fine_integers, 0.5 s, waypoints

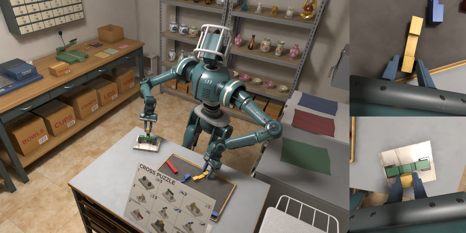R 469 -118 118, 21 16 -96, 64 -77 2, 21. L 369 340 26, 36 -7 -93, -19 -98 0, 38. Base. Camera 1191 954 1177, -54 -60 -59, -76 65 3
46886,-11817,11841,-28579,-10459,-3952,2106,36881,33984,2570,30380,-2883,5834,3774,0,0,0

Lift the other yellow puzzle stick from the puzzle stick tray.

47466,-11341,11904,-28571,-10461,-3983,0,36881,33984,2170,30385,-2878,5834,0,-1,4,0
